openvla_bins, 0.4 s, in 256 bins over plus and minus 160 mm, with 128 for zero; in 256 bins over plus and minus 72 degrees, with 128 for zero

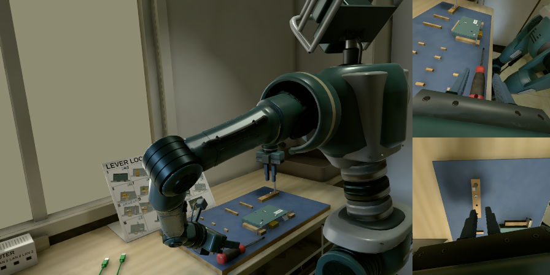R 277 176 1306, 7 98 19, 78 7 -62, 19. L 65 306 895, 70 33 63, 64 10 -76, 50. Base. Camera 550, -7 -98 -19

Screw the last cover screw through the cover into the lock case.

132 152 147 126 103 123 44 128 128 128 128 128 128 115 128 128 128
